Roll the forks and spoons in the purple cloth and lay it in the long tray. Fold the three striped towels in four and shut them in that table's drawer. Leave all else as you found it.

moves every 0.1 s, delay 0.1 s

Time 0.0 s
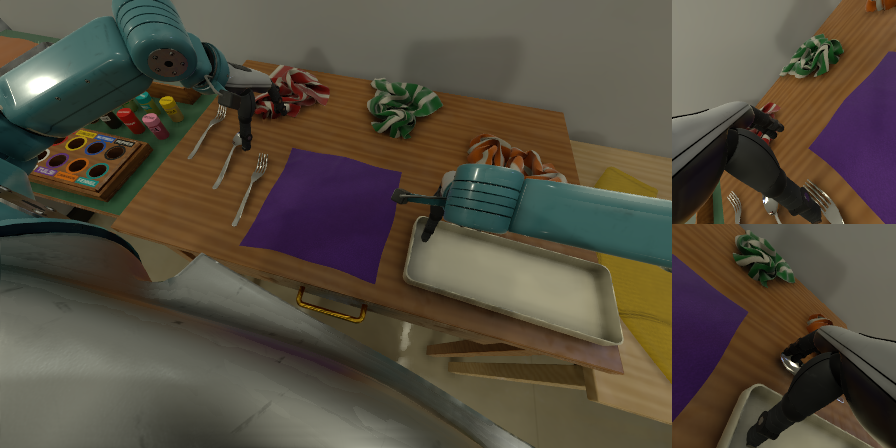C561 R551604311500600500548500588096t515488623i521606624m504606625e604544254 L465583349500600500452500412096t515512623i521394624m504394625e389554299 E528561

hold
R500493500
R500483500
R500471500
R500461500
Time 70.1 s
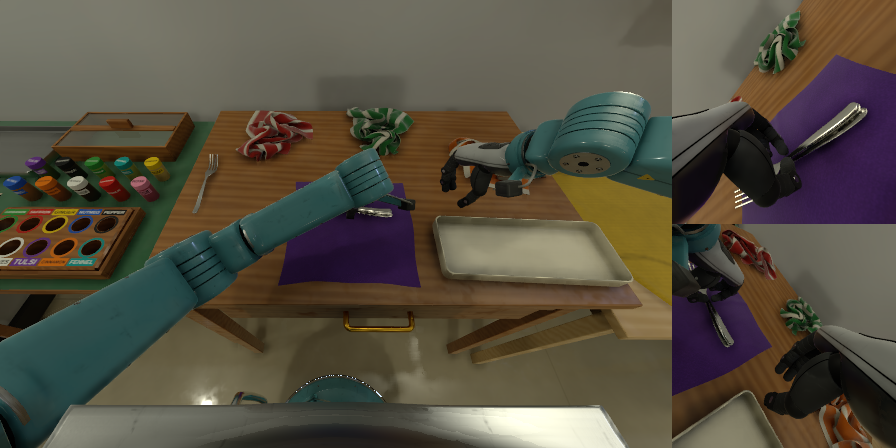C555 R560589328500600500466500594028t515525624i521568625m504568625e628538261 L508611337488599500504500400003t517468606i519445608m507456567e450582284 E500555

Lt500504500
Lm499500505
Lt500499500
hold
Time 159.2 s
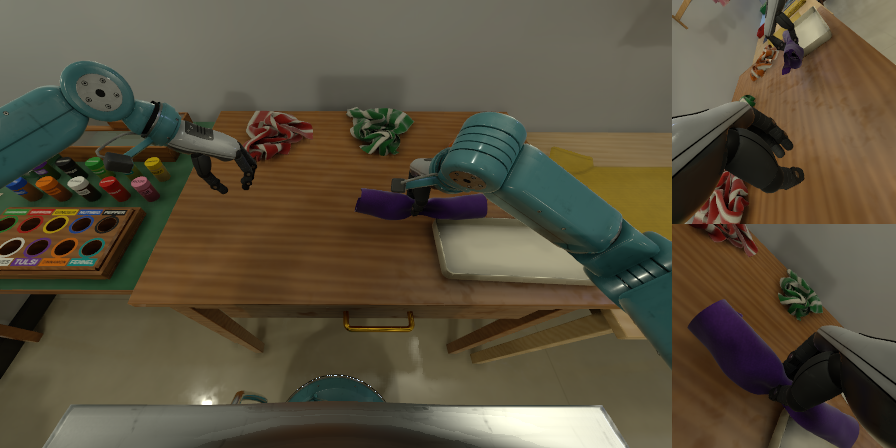C555 R542595325500600492505508600000t513535624i521548625m505551626e603572276 L450587332500600500406500465027t515474625i521432625m504433625e383549272 E500555

R530499490497500500500
R530499490497500500500e526488480
R530499489497500500500
R530499489497500500500
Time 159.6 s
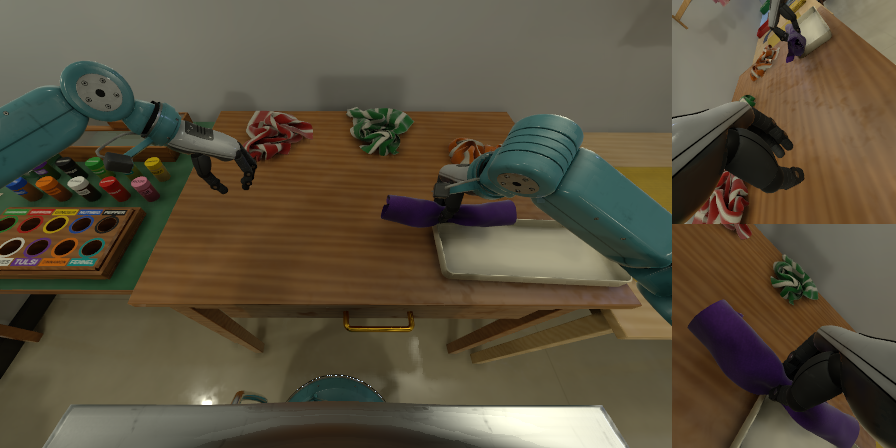C555 R555595320500599488505512599000t513535624i521548625m505551626e614569268 L450587332500600500406500465027t515474625i521432625m504433625e383549272 E500555

R530500489497500500500
R530500489497500500500
R530500489497500500500
R530499489497501500500
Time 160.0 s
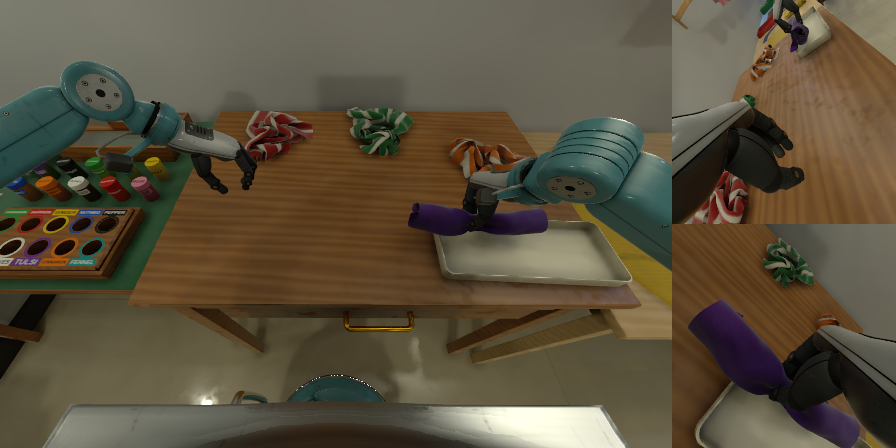C555 R567595315500599484505516599000t513535624i521548625m505551626e624563257 L450588332500600500406500465027t515474625i521432625m504433625e383549272 E500555

R529499489497501500500
R529499489497500501500
R530501489497500501500
R532502489496500500500
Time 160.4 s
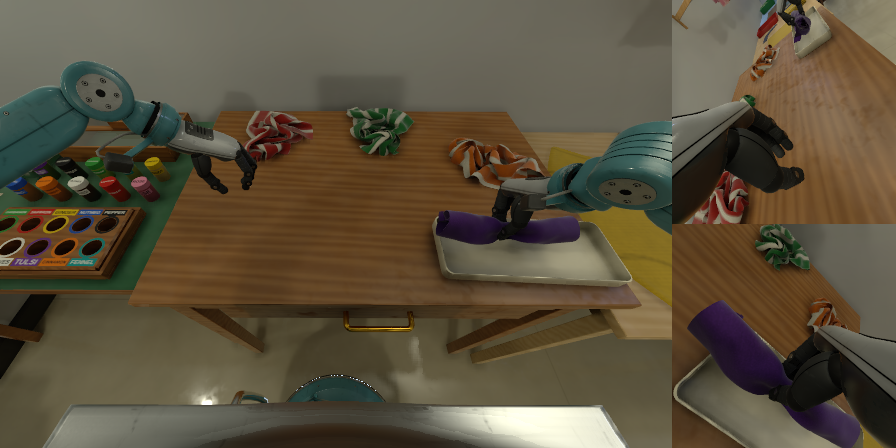C555 R580595310499598480505520598000t513535624i521548625m505551626e632554246 L450588332500600500406500465027t515474625i521432625m504433625e383549272 E500555

R532505488496500500500
R530510489496500500500
R521516492496500500500
R512521498
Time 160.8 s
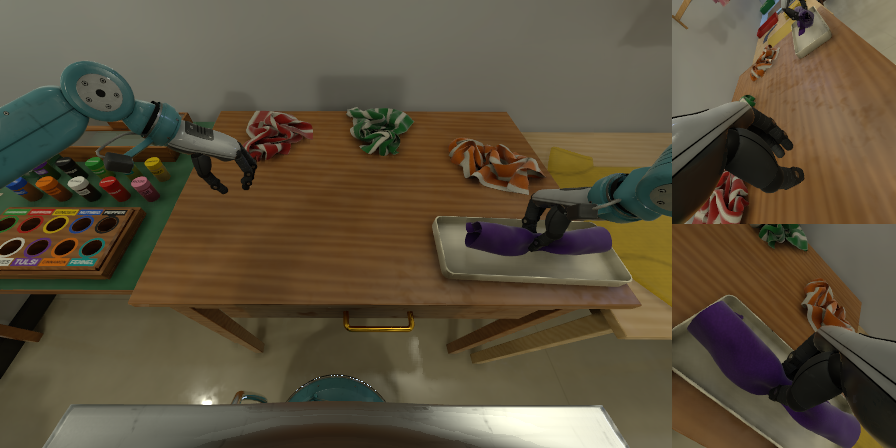C555 R593597305499597475505525597000t513535624i521548625m505551626e636541235 L450588333500600500406500465027t515474625i521432625m504433625e383549272 E500555

R505525504
R502525509
R501519512500500500500
R500511512
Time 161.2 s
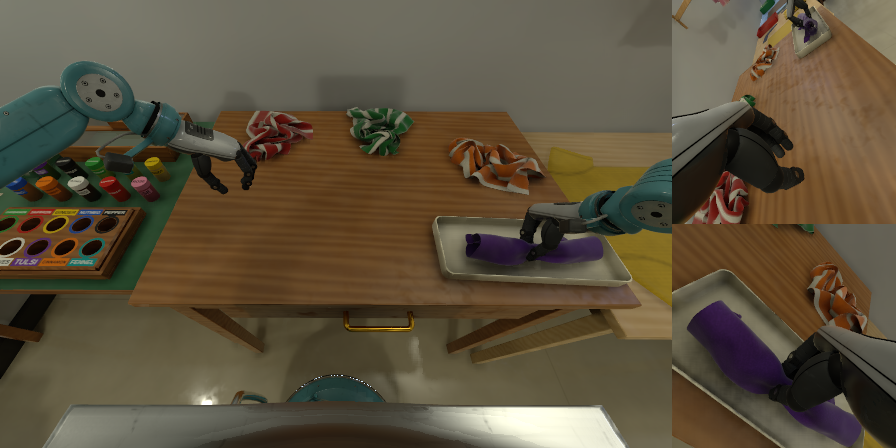C555 R596607306499596473505528596000t513535624i521548625m505551626e636544236 L450588333500600500406500465027t515474625i521432625m504433625e383549272 E500555

R500504508
hold
hold
hold
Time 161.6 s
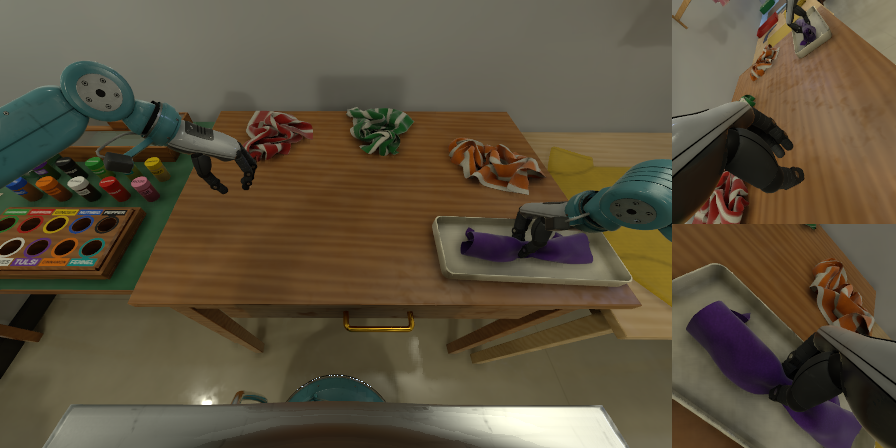C555 R596610310499596472505528596000t513535624i521548625m505551626e635549238 L450588333500600500406500465027t515474625i521432625m504432625e383549272 E500555

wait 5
R500500500501500500500t505523491i498485493m499493495
R500499499t503507498i499502500m499506499
R499499499502500500500t503488500i500523502m499517500
Rt503478500i501531500m500527500
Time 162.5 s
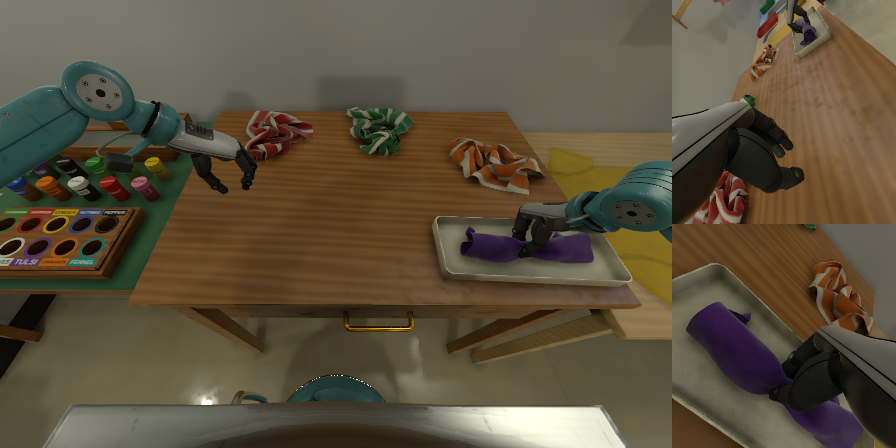C555 R596610310499596473505527596001t512535624i520550625m504553625e635548238 L450588332500600500406500465027t515474625i521432625m504433625e383549272 E500555

R500499500502500500500t501475501i500527499m500523500
Rt500486500i500519498
R501501499501500500500t500496500i500513499m500504500
R500501499501500500500i500509499
